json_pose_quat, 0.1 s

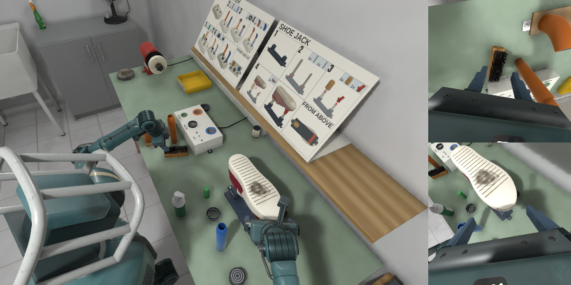R 487 -68 1050, 38 54 -75, 85 -53 4, 110. L 353 506 899, 30 18 -94, 32 91 28, 52. Base. Camera 189 -309 1749, 31 62 -72, 90 -44 0
{"right": {"position": [0.487, -0.068, 1.050], "rotation": [0.152, -0.815, -0.461, -0.317], "gripper": 0.110}, "left": {"position": [0.353, 0.506, 0.899], "rotation": [0.134, 0.180, 0.967, 0.119], "gripper": 0.052}, "base": [0.000, 0.000, 0.000]}

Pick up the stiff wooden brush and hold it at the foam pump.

{"right": {"position": [0.474, -0.088, 1.026], "rotation": [0.153, -0.834, -0.420, -0.323]}, "left": {"position": [0.354, 0.506, 0.898], "rotation": [0.134, 0.181, 0.967, 0.119]}}
